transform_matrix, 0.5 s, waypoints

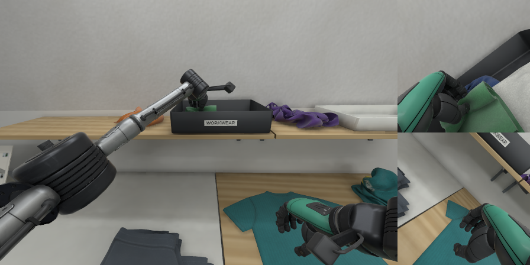R 442 -151 984, 15 6 -99, 92 35 16, 32, tips 15 23 125, 21 70 125, 4 71 125, -13 71 122, -27 72 110. L 802 93 1205, 54 6 -84, -84 -8 -54, 6, tips 13 -40 123, 21 -60 126, 4 -62 127, -13 -56 122, -28 -57 109. Base. Head 8 12. Camera 154 13 1334, 93 14 -33, 14 -99 -2
right matrix: -0.353 0.923 0.153 0.442 0.936 0.347 0.062 -0.151 0.004 0.165 -0.986 0.984; gripper: 0.032; thumb: 0.015 0.023 0.125; index: 0.021 0.070 0.125; middle: 0.004 0.071 0.125; ring: -0.013 0.071 0.122; little: -0.027 0.072 0.110
left matrix: 0.096 -0.837 0.538 0.802 -0.995 -0.078 0.058 0.093 -0.006 -0.541 -0.841 1.205; gripper: 0.006; thumb: 0.013 -0.040 0.123; index: 0.021 -0.060 0.126; middle: 0.004 -0.062 0.127; ring: -0.013 -0.056 0.122; little: -0.028 -0.057 0.109
base: 0.000 0.000 0.000
head: 0.140 0.211

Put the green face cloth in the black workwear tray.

right matrix: -0.353 0.923 0.153 0.442 0.936 0.348 0.062 -0.152 0.004 0.165 -0.986 0.984; thumb: 0.015 0.023 0.124; middle: 0.004 0.070 0.125; ring: -0.012 0.071 0.122
left matrix: 0.098 -0.833 0.544 0.812 -0.995 -0.079 0.058 0.094 -0.006 -0.547 -0.837 1.210; gripper: 0.027; thumb: 0.015 -0.023 0.124; index: 0.021 -0.068 0.125; middle: 0.004 -0.069 0.125; ring: -0.013 -0.069 0.122; little: -0.028 -0.071 0.109
head: 0.140 0.213
